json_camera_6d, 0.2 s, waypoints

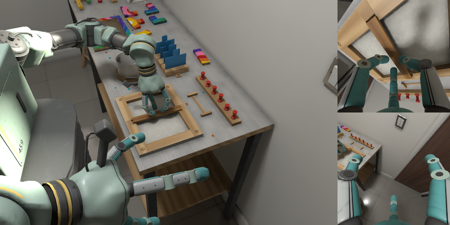R -12 104 447, 72 -3 70, 50 73 -47, 142, tips 0 -82 147, 71 41 147, -71 41 147. L -45 -12 1044, 17 82 54, -37 -46 81, 26, tips 0 21 146, 18 -10 146, -18 -11 146. Base. Camera 790, 1 -70 -72
{"right": {"position": [-0.012, 0.104, 0.447], "rotation": [0.493, -0.685, -0.536, 0.496, 0.727, -0.474], "gripper": 0.142, "thumb": [0.000, -0.082, 0.147], "index": [0.071, 0.041, 0.147], "middle": [-0.071, 0.041, 0.147]}, "left": {"position": [-0.045, -0.012, 1.044], "rotation": [-0.914, 0.335, -0.229, -0.370, -0.457, 0.809], "gripper": 0.026, "thumb": [0.000, 0.021, 0.146], "index": [0.018, -0.010, 0.146], "middle": [-0.018, -0.011, 0.146]}, "base": [0.000, 0.000, 0.000]}

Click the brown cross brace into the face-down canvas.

{"right": {"position": [-0.012, 0.104, 0.447], "rotation": [0.493, -0.686, -0.536, 0.496, 0.727, -0.475], "gripper": 0.142, "thumb": [0.000, -0.082, 0.147], "index": [0.071, 0.041, 0.147], "middle": [-0.071, 0.041, 0.147]}, "left": {"position": [-0.045, -0.011, 1.044], "rotation": [-0.914, 0.334, -0.229, -0.369, -0.455, 0.810], "gripper": 0.030, "thumb": [0.000, 0.023, 0.147], "index": [0.020, -0.011, 0.147], "middle": [-0.020, -0.012, 0.147]}, "base": [0.000, 0.000, 0.000]}
